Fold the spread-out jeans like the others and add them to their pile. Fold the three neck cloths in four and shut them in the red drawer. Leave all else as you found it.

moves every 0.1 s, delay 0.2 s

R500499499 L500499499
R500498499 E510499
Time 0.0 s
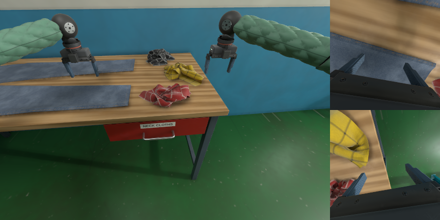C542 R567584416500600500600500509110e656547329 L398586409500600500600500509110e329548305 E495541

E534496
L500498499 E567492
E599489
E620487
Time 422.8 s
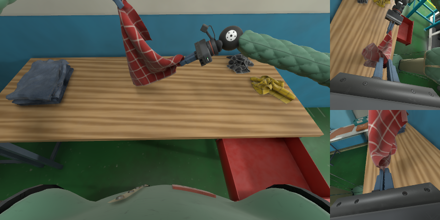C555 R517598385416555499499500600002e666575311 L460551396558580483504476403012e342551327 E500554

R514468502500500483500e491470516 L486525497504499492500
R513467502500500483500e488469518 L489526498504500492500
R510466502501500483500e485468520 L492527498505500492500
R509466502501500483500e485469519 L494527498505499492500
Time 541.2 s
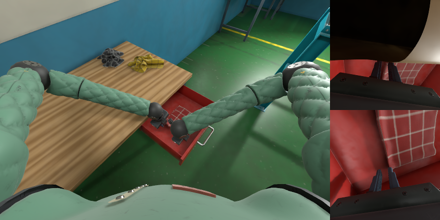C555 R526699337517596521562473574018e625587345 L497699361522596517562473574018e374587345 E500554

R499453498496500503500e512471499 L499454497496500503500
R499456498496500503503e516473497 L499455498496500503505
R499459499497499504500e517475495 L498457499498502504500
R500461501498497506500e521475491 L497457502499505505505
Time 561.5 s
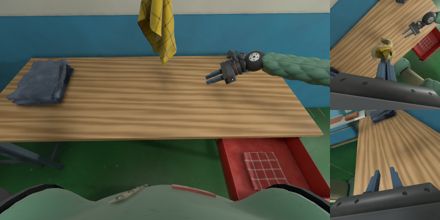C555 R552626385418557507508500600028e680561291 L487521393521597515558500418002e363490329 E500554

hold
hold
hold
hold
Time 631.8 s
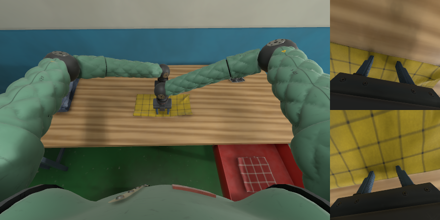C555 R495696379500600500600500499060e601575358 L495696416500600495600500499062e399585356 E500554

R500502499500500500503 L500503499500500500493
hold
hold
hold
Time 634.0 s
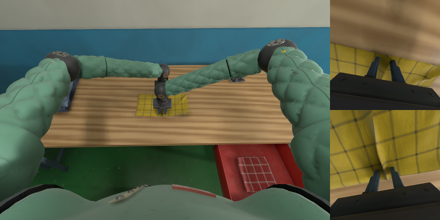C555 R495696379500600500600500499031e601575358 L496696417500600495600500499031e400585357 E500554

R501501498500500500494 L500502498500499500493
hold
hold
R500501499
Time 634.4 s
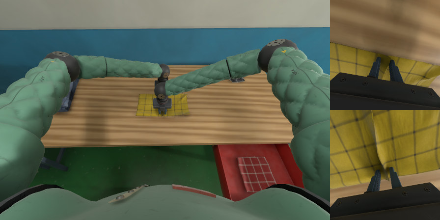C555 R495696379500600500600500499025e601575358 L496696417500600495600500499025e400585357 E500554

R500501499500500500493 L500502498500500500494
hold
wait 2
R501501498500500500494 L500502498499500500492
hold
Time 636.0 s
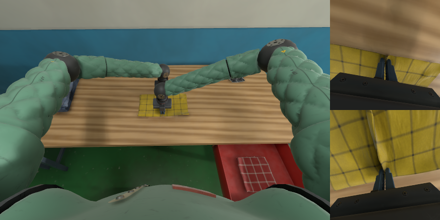C555 R495696379501600500600499499005e600575358 L495695417500600495600500499005e400585357 E500554

hold
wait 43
R500499498 L500500499
R500496498e497499501 L500497499
R500492498 L500493499
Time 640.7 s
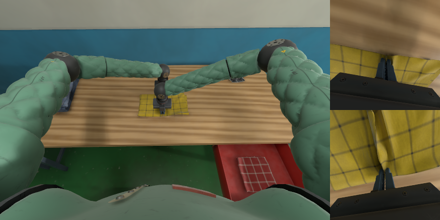C555 R495696379501600500600499499005e600575358 L495695417500600495600500499003e400585357 E500554

R500488498 L500488499e506497503
R501487498 L500486499
R500487498 L500486498
R500487498 L500487498
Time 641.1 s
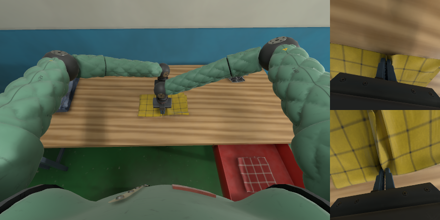C555 R495693379501600500600499499005e601572358 L495693416500600495600500499003e399583356 E500554

R500488499 L500487499
R500490500 L500490500
R500493500 L500493499
R500496499 L501496499
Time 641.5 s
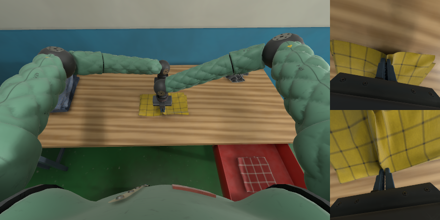C555 R495688379501600500600499499005e602570358 L495688416500600495600500499003e397581357 E500554

hold
hold
hold
R500495499 L500495498
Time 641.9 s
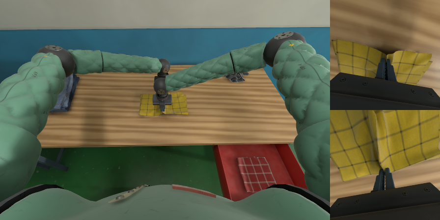C555 R495686379501600500600499499005e603569358 L496686416500600495600500499003e397580357 E500554

R500491499e498498501 L500490499
R500485499e500494501 L500484499
R500481498e500493501 L500482498
R500480499e500492501 L499480499
R500480499e502494500 L500479500
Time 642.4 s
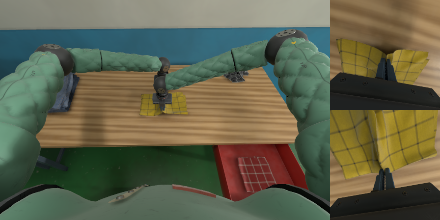C555 R495683378501600500600499499005e603566358 L496683416500600495600500499003e396578357 E500554

R500479499e502493500 L500479499
R500479498e502493500 L500479499
R500479499e499492501 L500478499
R500480499e499492501 L500479499
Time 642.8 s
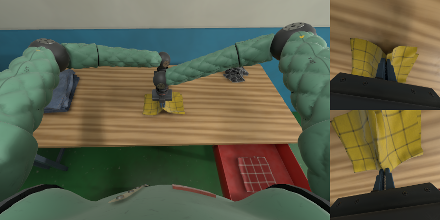C555 R495675379500600500600500499005e605561358 L496675416500600495600500499003e394574357 E500554

R499478499 L500479499e503493502
R500478499 L501478499e505492503
R501478499 L501477499e505492503
R502478498 L502478498
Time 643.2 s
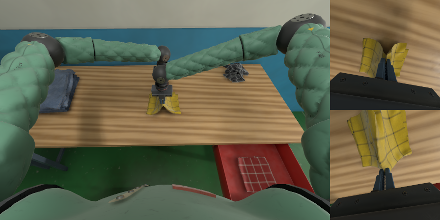C555 R495666378501600500600499499005e607555358 L495666416500600495600500499003e392568357 E500554

R502478498 L502477499
R502478499 L502477499
R503477499 L503477499
R503478499 L503478499
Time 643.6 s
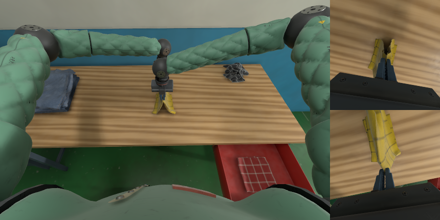C555 R496656378501600500600499499005e609550357 L496656416500600495600500499003e391563358 E500554

R502481499e502493499 L503481499e506501502
R502486499e501494500 L502486498e507495503
R501492499 L500492498e507497503
hold
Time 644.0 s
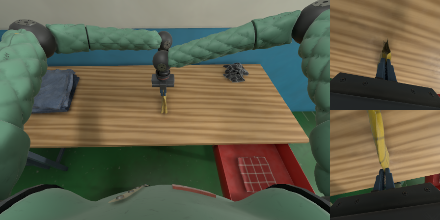C555 R497648378500600500600500499005e611545356 L497647416500600495600500499003e391560358 E500554

hold
hold
hold
hold
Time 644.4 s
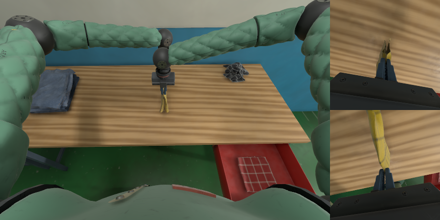C555 R497645379501600500600499499005e612543356 L497645416500600495600500499003e391557358 E500554

hold
hold
hold
hold
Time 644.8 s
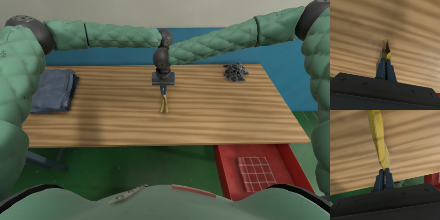C555 R497645378501600500600499499005e612543356 L497645416500600495600500499003e391557358 E500554

R505498498500498500500 L503498499500498500500
R512497498500495500500 L506497498500495500500
R520496498500492500500 L510496497500493500500
R525495498500491500500e520499491 L512495496500491500500
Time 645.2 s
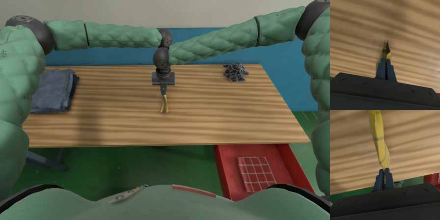C555 R498645378501600500600499500005e613543355 L498645416500600495600500500003e391557358 E500554

R527495498500490500500e521498490 L513495495500490500500
R526495498500490500500e520497490 L513495495501489500500
R526496498500490500500 L513496495500489500500
R526496499500489500500 L513496495500489500500
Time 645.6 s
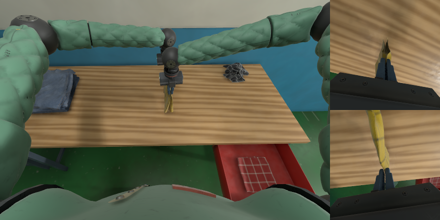C555 R508644378500600500599500513005e622542351 L502644415501600495599500513003e394557359 E500554

R526497499500489500500 L513497495500490500500
R525497499500490500500 L513497495500490500500
R525497499500490499500e517499489 L513497494500489500500
R526497499500489499500e516497489 L513497494500489499500
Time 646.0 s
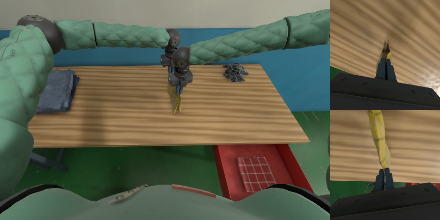C555 R519644378500600500596500529005e632541345 L508644414501600495596500529003e398558360 E500554

R525497499500489500500 L513497493501490499500
R525498499500490500500 L513497493501490500500
R526499499500490499500 L514499493500489500500
R525498500500490499500 L514498494500489500500
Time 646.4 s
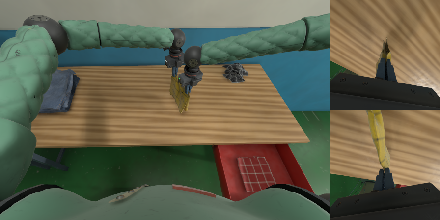C555 R531643378500600500590500544005e640540339 L514643412502600496590500544003e401558361 E500554

R525498501500489500500e514499488 L514498493500489500500
R525498501500489500500 L514498492500489500500
R525498500500489500500 L514498491500490500500
R526498500500489499500 L514498491500490499500e517503504
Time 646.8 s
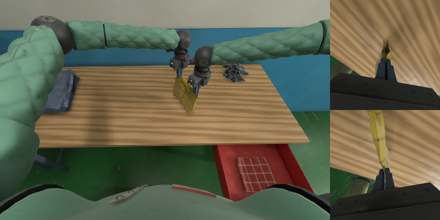C555 R541643378500600500583500556005e649539332 L520643409503600496582500557003e405559363 E500554

R526498501500490499500 L516498491500489499500e518502504
R524498501500490500500 L515498491500490500500e517505503
R520498501500492500500 L512498493500491500500
R513498500500494500500 L508498495500494500500
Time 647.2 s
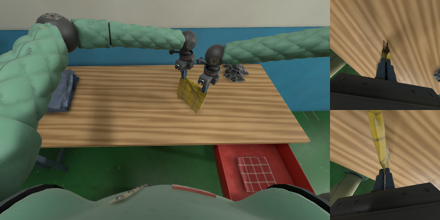C555 R554642379500600500571500570005e656538324 L527642406504600496571500571003e410557364 E500554

R506498499 L503499496
hold
hold
R499499499 L499498499
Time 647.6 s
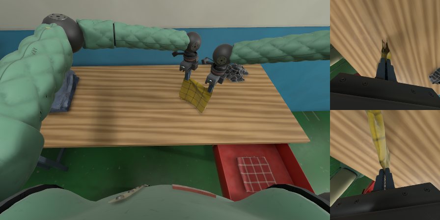C555 R560642380500600500564500577004e660539320 L531643404503600497564500577003e412558365 E500554

hold
L500498499501499500500
hold
hold
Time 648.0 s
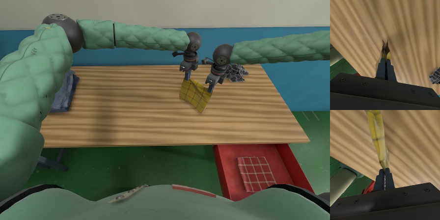C555 R561642380500600500564500577004e661539319 L532643404504600497564500577003e413558364 E500554

hold
hold
hold
hold
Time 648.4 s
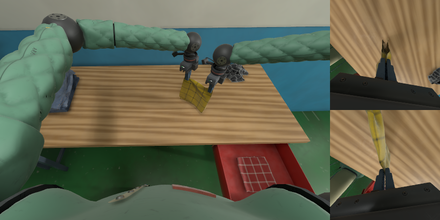C555 R560642380500600500564500577004e660539319 L532643404504600497564500577003e412558364 E500554

hold
hold
hold
hold
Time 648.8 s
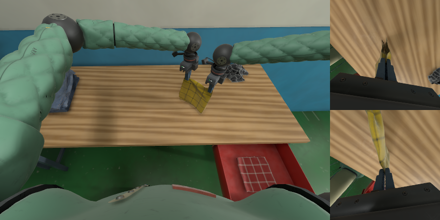C555 R561642380500600500564500577004e661539319 L532643404504600497564500577003e413558364 E500554

hold
hold
hold
hold
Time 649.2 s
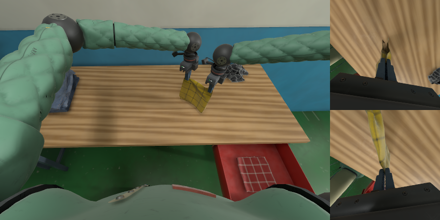C555 R560642380500600500564500577004e661539319 L532643404504600497564500577003e413558364 E500554

hold
hold
hold
hold
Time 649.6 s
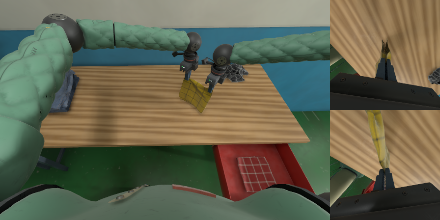C555 R560642380500600500564500577004e661539319 L532643404504600497564500577003e413558364 E500554

hold
B500500498
B500500493
B500500483
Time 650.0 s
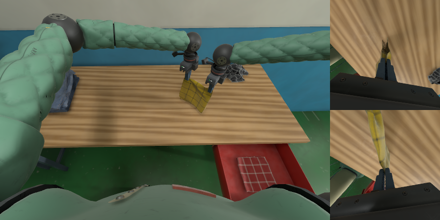C555 R560642380500600500564500577004e661539319 L532643404504600497564500577003e413558364 E500554

B500500473
B500500462
B500500453
B500500444
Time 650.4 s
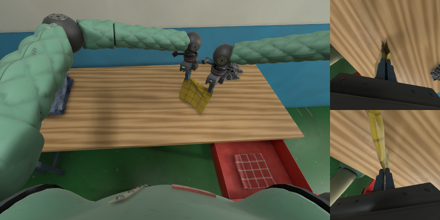C555 R561642380500600500564500577004e662539319 L532643404504600497564500577003e414558364 E500554

B500500437
B500500430
B500500426
B500500423
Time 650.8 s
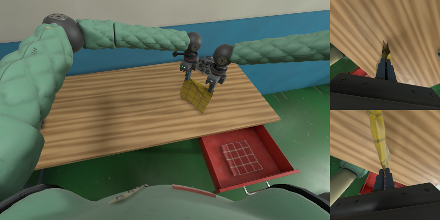C555 R561642380500600500564500577005e661539319 L532643404504600497564500577003e413558364 E500554

B500500420
B500500421
B500499423
R498498499 B500499424
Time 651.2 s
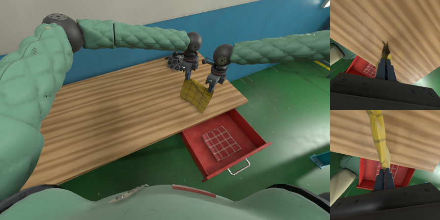C555 R561642380500600500564500577005e661539319 L532643404504600497563500577003e413558364 E500554

B500500430
B500500434
B500500442
B499500452
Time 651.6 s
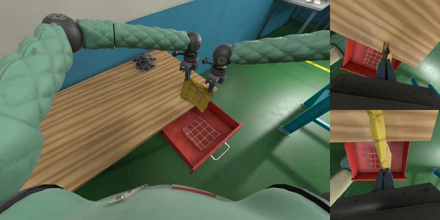C555 R560642380500600500564500577005e660539319 L531643404503600497563500577003e412558364 E500554

B499500459
B500500469
B500500480
B500500491
